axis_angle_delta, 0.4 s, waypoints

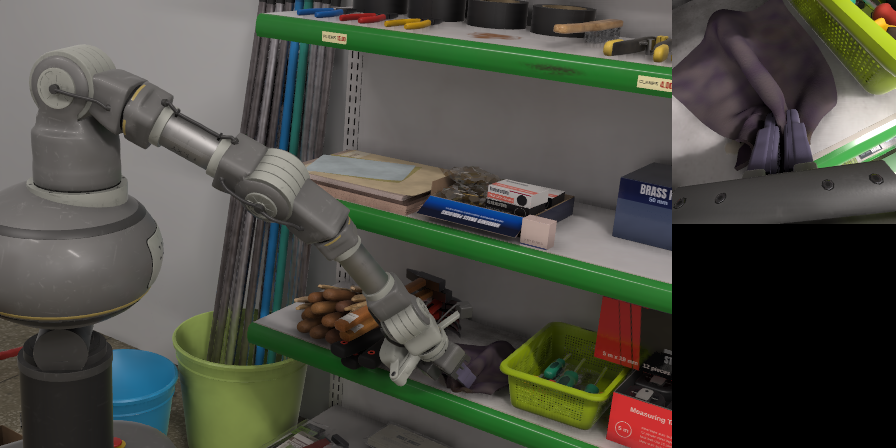R 729 -37 473, 64 33 -69, 45 -89 0, 9. Camera 188 -1612 1293, 17 94 -31, 99 -16 5

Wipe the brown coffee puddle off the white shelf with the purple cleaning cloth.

position: -4.2 3.8 -0.2; rotation: 0.00 0.03 1.00 8.5; gripper: 0.4
